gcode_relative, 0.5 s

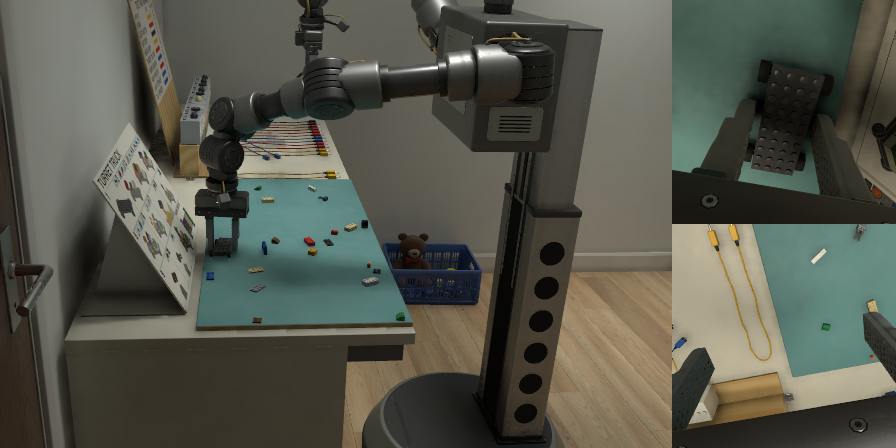R 425 -378 324, 0 0 -100, 0 100 0, 110. L 654 109 29, 0 0 -100, 99 -15 0, 41. Base. Camera 610 1610 668, -13 -92 -36, -99 12 4

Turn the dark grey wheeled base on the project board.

T2 G91 G1 X0.2 Y-0.1 Z-4.9 A0.0 B0.0 C0.0 S1.4
